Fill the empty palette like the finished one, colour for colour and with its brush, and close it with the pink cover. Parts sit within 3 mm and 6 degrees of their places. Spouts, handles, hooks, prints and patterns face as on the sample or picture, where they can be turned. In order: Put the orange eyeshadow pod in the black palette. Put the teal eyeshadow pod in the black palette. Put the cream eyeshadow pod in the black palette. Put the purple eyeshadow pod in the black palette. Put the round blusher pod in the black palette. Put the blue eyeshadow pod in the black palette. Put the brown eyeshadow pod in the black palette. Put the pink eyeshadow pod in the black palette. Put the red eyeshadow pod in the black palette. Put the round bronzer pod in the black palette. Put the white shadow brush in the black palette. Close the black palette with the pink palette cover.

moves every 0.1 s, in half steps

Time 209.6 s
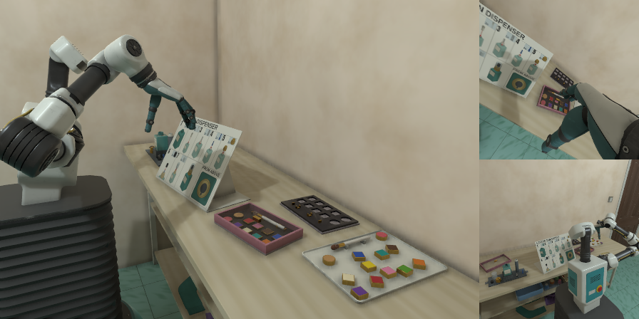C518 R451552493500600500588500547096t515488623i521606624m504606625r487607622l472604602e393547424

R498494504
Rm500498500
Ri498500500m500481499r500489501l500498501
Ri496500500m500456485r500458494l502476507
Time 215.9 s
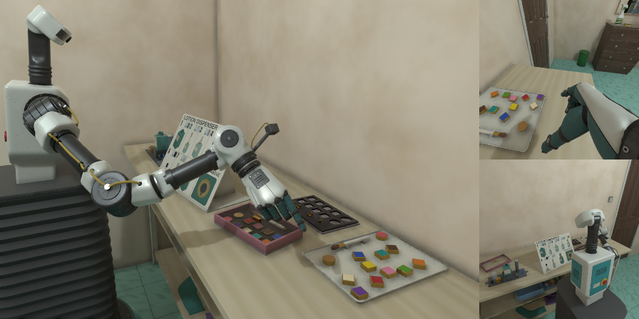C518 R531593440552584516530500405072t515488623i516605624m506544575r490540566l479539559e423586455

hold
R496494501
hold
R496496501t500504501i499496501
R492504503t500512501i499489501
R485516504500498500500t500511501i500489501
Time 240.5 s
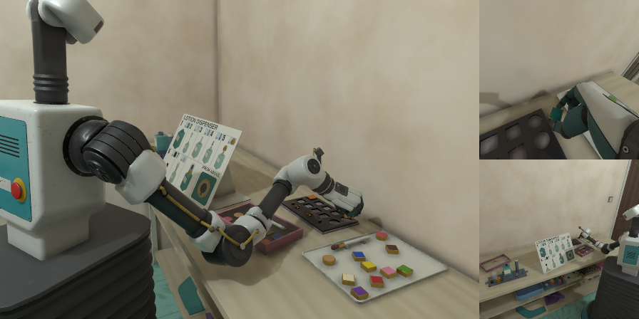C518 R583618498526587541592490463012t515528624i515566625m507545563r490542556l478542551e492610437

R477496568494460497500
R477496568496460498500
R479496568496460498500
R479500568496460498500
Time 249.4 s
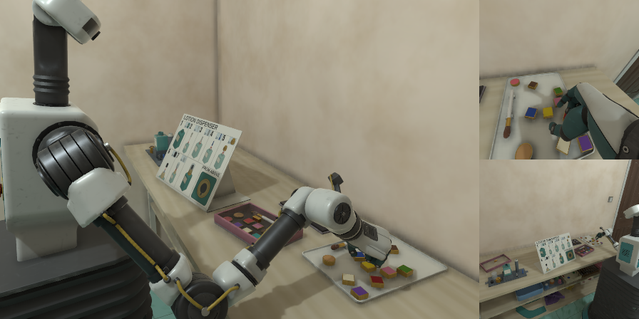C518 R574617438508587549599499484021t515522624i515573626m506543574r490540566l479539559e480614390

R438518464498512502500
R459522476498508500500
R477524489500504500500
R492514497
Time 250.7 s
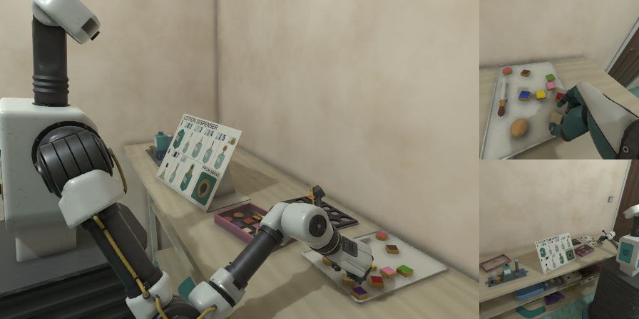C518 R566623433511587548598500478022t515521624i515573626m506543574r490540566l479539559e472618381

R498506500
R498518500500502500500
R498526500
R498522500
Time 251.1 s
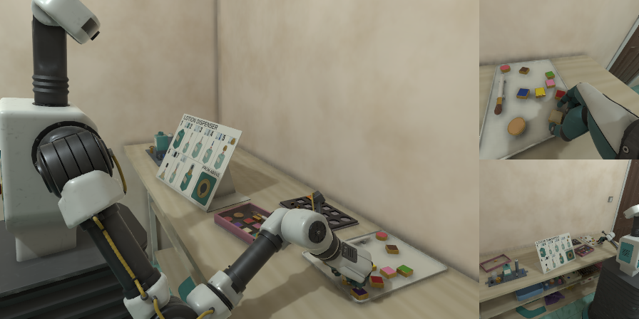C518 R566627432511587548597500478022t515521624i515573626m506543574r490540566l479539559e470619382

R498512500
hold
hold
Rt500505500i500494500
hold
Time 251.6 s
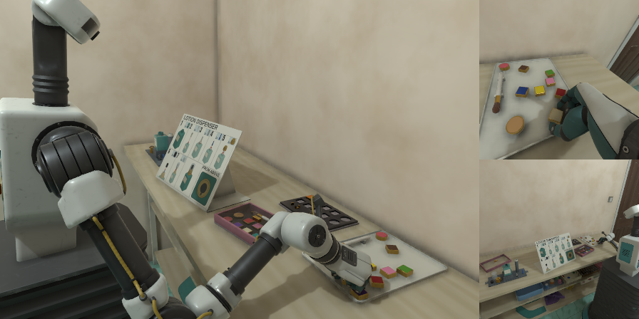C518 R566628432511587548597500478021t515522624i515572626m506543574r490540566l479539559e470619381

Ri500494500
Rt500504500i500493500
Rt500504500i500493500
Rt500501500i500496499
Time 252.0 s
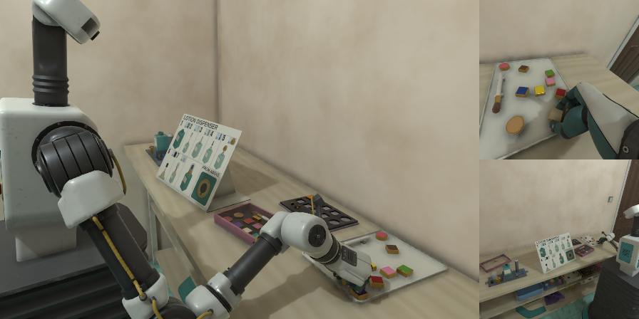C518 R566628432511587548597500477014t515526625i515566626m506543574r490540566l479539559e470619381

Rt501507498i501492497m500500499r500500499l500500499
Rt501513496i502488495m500500497r500500497l500500497
Rt501516496i502487496l501500497
Ri502487496m500500497r500500497
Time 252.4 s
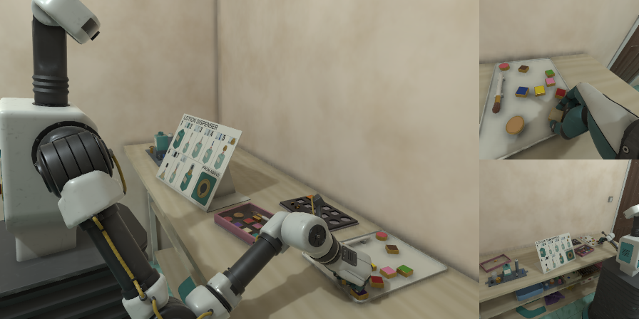C518 R566628432511587548597500477013t515526624i515564625m506543572r490540564l479539558e470619381

Rm500500497r500500497l501501498
Ri502486496m500500497l500500498
Rm500500497r500500497l500500498
Rm500500497r500500497l500500498
R498490502
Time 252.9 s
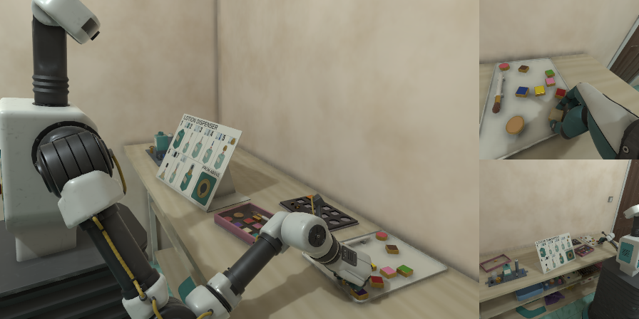C518 R566628432511587548597500477012t515527624i515564625m506544567r490540559l479539554e470619381

R499476504m500500497r500501497l500501498
R508462515500496500500
R522454533500488500500
R535456555500480500500m500501498r499501499l500501499
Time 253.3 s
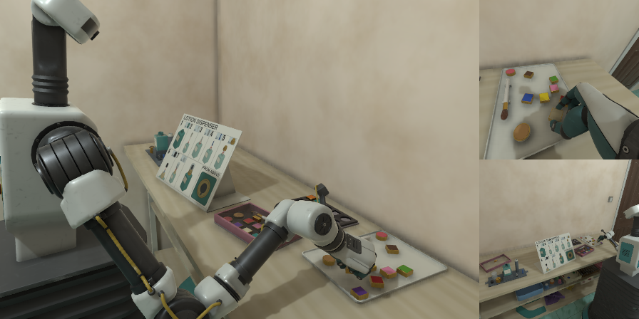C518 R569622437509587549598500483012t515527624i515564625m506544564r490541557l479540552e474618385

R547462571498474500500
R549472573500474500500
R544478566500478500500r500502499l500501499
R534484551500486498500
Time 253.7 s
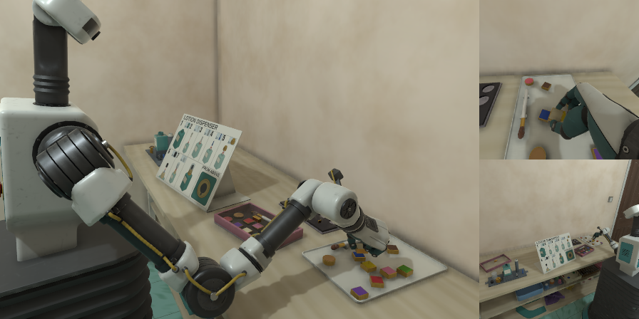C518 R578617451500587549600501499013t515527624i515564625m506545563r490542556l478542551e484611400

R522488535500490498500
R512492520
R503494508
hold
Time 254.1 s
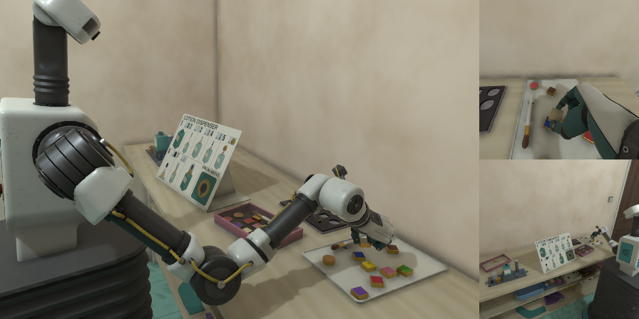C518 R581616454499587549600500502013t515527624i515564625m506545563r490543556l478542551e487608405

R498496500
hold
B500501501
B501505511
B503513528
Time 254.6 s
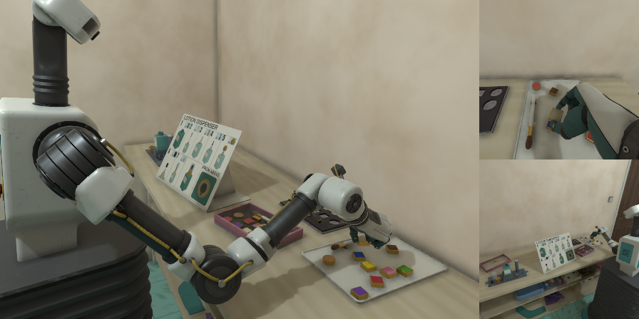C518 R580616459498587549600500504013t515527624i515564625m506545563r490543556l478542551e487608407

B505522545
B506528555
B507528555
B506524547
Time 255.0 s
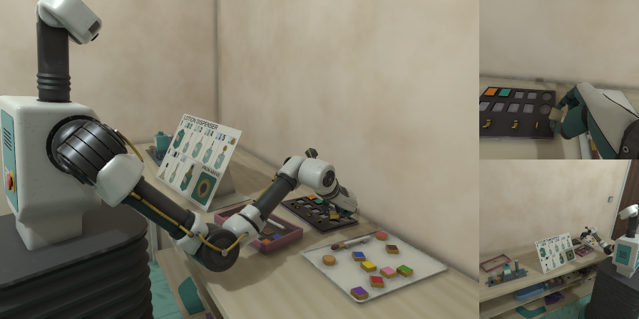C518 R568616499491587548598500520013t515527624i515564625m506545563r490543556l478542551e485608431

B504515531
R501496490
hold
hold
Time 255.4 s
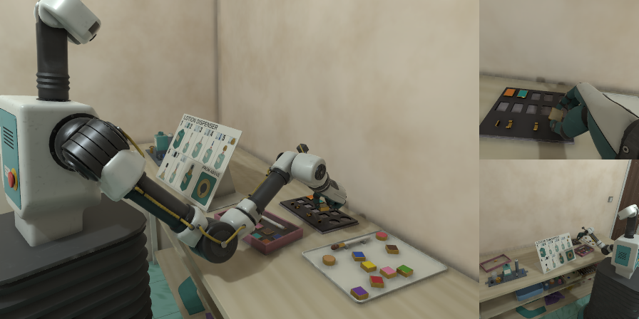C518 R566616506489587548597500523013t515527624i515564625m506545563r490543556l478542551e484608439

hold
hold
hold
hold
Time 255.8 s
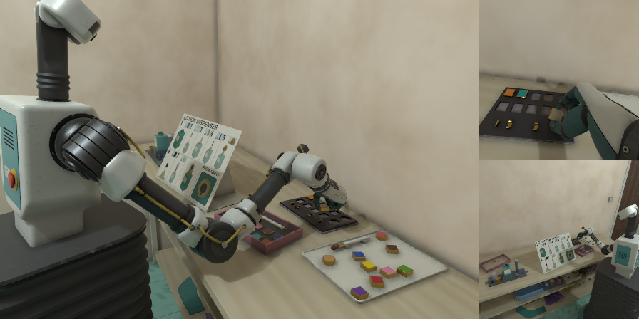C518 R565616506489587548597500523013t515527624i515564625m506545563r490543556l478542551e484608439

hold
R501494506499496496500
R503492521497490494500
R510492546495486489500
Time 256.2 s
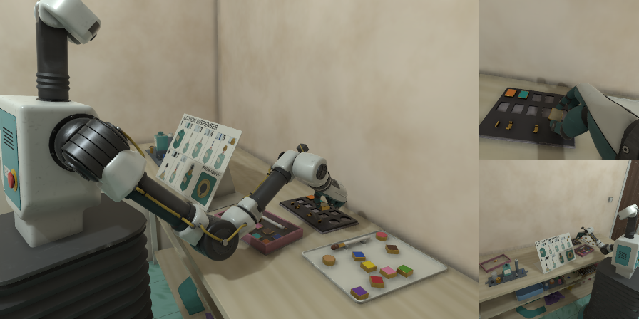C518 R566616508489588547597498526013t515527624i515564625m506545563r490543556l478542551e484607441

R520496567496484487500
R525504584494480483500
R527510588492478483500
R524516580492480483500
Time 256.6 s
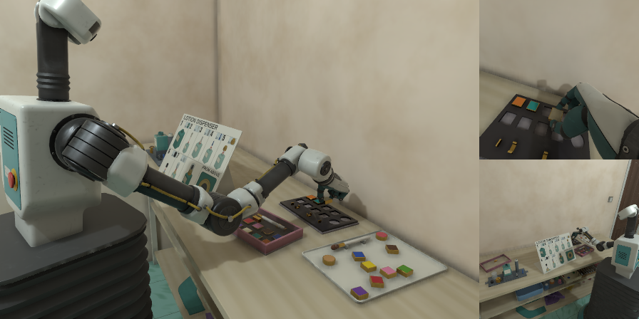C518 R572618525492591540591490541013t515527624i515564625m506545563r490543556l478542551e486598454

R518518561496484485500
R509520538497490490500
R504520519499494494500
R501512506
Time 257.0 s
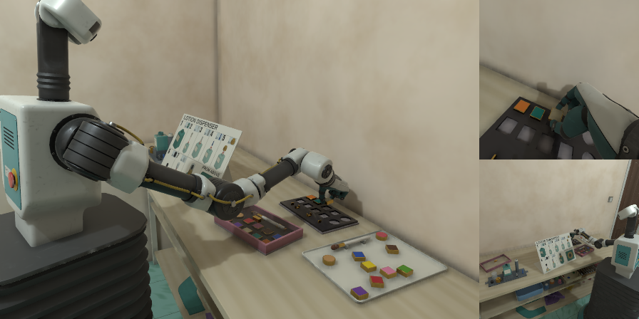C518 R575623532495592538587485547013t515527624i515564625m506545563r490543556l478542551e487591461

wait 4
R496496499
hold
hold
hold
R496500498
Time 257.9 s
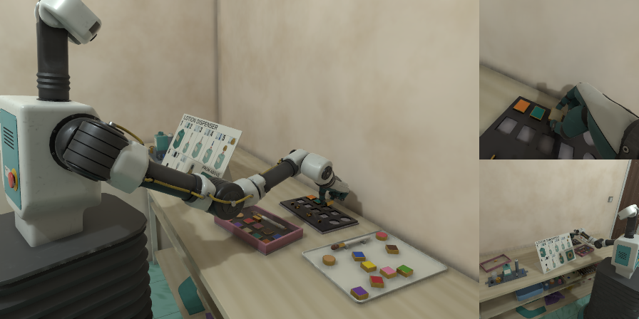C518 R575623532495592538587485547013t515527624i515564625m506545563r490543556l478542551e487591461

R497504496498502502500
R497506496
R496506499
R494506499
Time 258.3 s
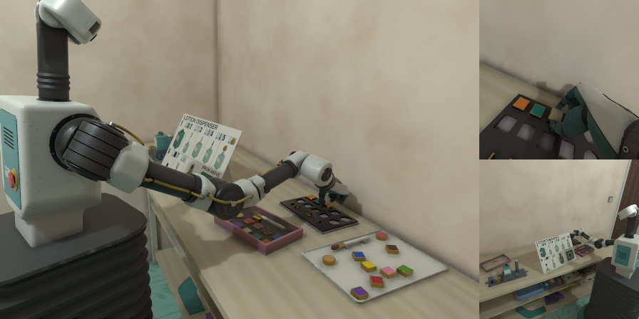C518 R575625532494593537587486547013t515527624i515564625m506545563r490543556l478542551e487591461

R494504499
R494498499
R492498501
R492498501502500502500
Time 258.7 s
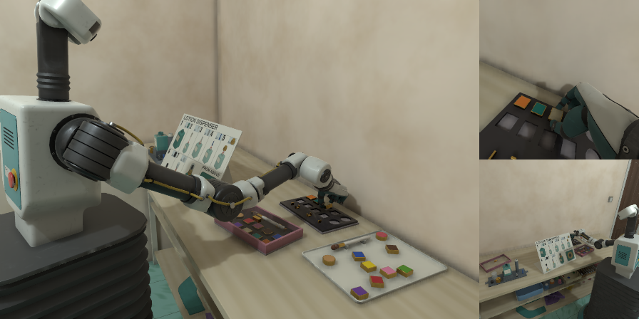C518 R574626532494593538587486547013t515527624i515564625m506545563r490543556l478542551e487592461

R492498499503500506500
R498498498504500515500
R502500498505500521500t502511497i502490497
R504502497507500525500t501504499i501496499
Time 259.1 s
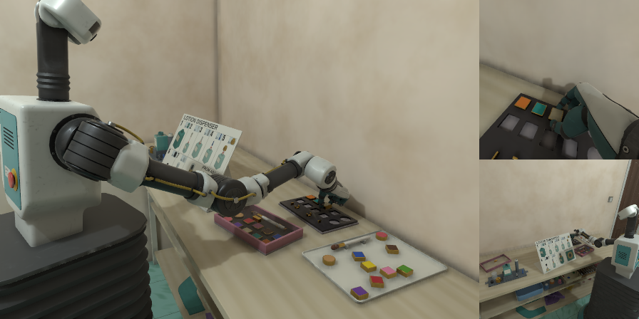C518 R574627532484590541589495546013t515527624i515565625m506545563r490543556l478542551e489588461

R504502497507500523500t500499500i500501500
R502500498504500515500t499496500i499503500
R500498498t499495500i500504500
hold
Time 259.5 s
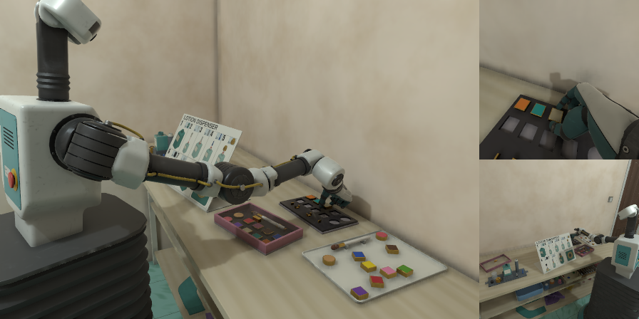C518 R575627532476587543589501546017t515524624i515566625m506545563r490543556l478542551e493580462

hold
hold
Ri499502500
Ri499503500
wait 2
Rt499499500
hold
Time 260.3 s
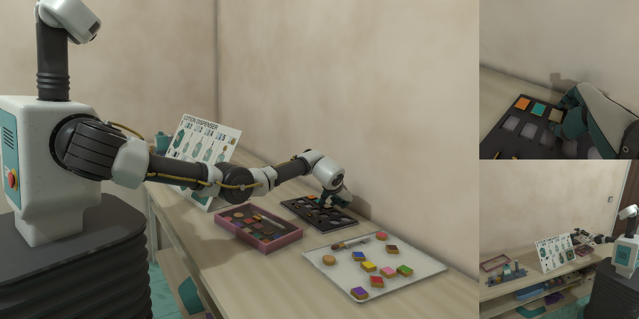C518 R575627532476587543589501546020t515522624i515570625m506545563r490543556l478542551e493580462

hold
R495484495
R493470489500502500500
R494462471500510498500t500501500m500499503r500499502l500499501
R492468453500520500500t501501500m500500506r500497504l501497503
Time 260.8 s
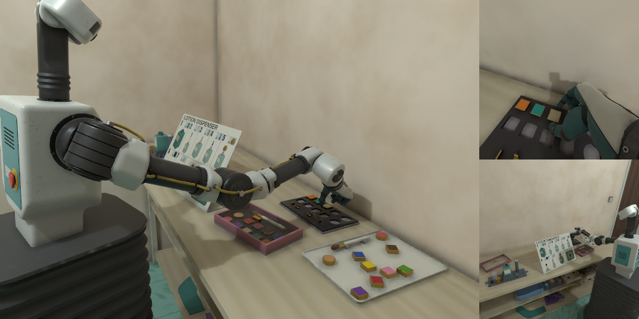C518 R575623529478587543590501544021t514521624i515571625m506544563r490543556l478542551e492585459

R491476432500530500500m500500506r500499505l500499504
R489482418500536500500m500500506r500499503l500499503
R488488406500540500500m500499505r500501504l501499505
R488490404500540500500r500501504
